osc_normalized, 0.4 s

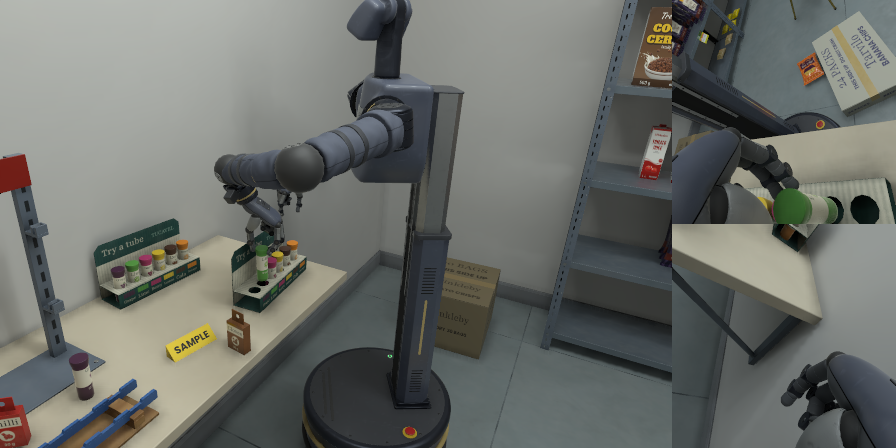R 321 -300 843, 0 0 -100, 83 56 0, 34, tips 15 13 124, 15 80 125, 7 43 75, -10 40 66, -21 39 59. L 379 229 948, 14 -5 -99, 99 1 14, 27, tips 15 -23 124, 24 -65 126, 7 -64 125, -10 -43 56, -22 -42 51. Base. Camera 285 1366 1502, -8 -92 -39, -100 7 4

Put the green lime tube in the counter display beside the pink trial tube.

[0.000, 0.000, 0.000, 0.000, 0.000, 0.000, 0.30, 0.000, 0.000, 0.000, 0.000, 0.000, 0.000, 0.000, 0.000, 0.000, 0.000, 0.000, 0.000, 0.000, 0.000, 0.000, -0.004, 0.000, -0.035, 0.000, 0.000, 0.000, 0.75, 0.000, 0.000, 0.000, 0.000, 0.000, 0.000, 0.000, 0.000, 0.000, 0.000, 0.000, 0.000, 0.000, 0.000, 0.000, 0.000, 0.000, 0.000]
